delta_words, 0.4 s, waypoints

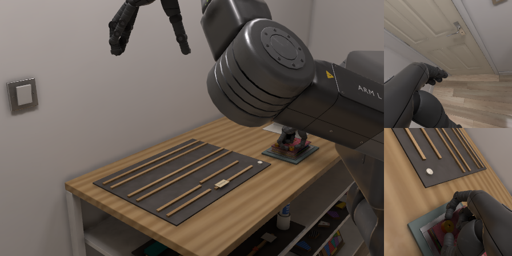R 380 609 1400, 0 100 0, -99 0 16, 10, tips 12 30 106, 24 65 108, 7 44 70, -10 41 62, -22 41 56. L -70 115 715, 0 100 0, 100 0 -9, 96, tips 15 12 123, 21 -106 124, 4 -106 125, -13 -107 122, -28 -104 102. Base. Camera 646, 0 35 94, 100 0 0

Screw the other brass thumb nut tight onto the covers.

R right 0 close 9t498509499i501489498m500500500r500500499l500500500 L right 0 B500500500
